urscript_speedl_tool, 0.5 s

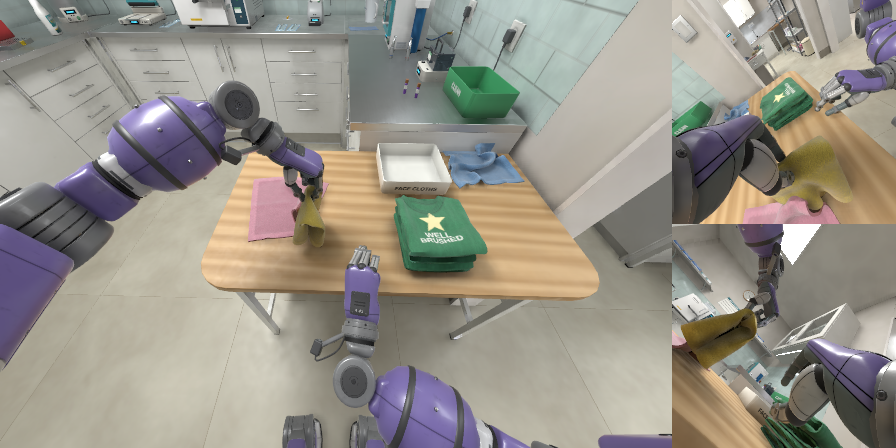R 62 440 249, 28 41 87, -8 -89 45, 16, tips 15 25 124, 15 69 125, 6 44 74, -10 40 66. L -65 366 369, -1 100 0, -100 -1 -5, 0, tips 15 -36 123, 16 -57 124, 7 -45 63, -10 -43 56. Base. Head 0 52. Camera 1309, 0 78 62, 100 0 0

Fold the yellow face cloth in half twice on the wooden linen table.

speedl(in_tool([0.000, 0.000, 0.000, 0.00, 0.00, 0.00]), a=5) # right
rq_move(211) # right
set_thumb([0.000, 0.000, 0.000]) # right
set_index([0.000, 0.000, 0.000]) # right
set_middle([0.000, 0.000, 0.000]) # right
set_ring([0.000, 0.000, 0.000]) # right
speedl(in_tool([-0.001, -0.004, 0.036, -0.14, 0.01, -0.01]), a=5) # left
rq_move(255) # left
set_thumb([0.000, 0.000, 0.000]) # left
set_index([0.000, 0.000, 0.000]) # left
set_middle([0.000, 0.000, 0.000]) # left
set_ring([0.000, 0.000, 0.000]) # left
set_base([0.000, 0.000, 0.000])
set_head([0.00, 0.00])
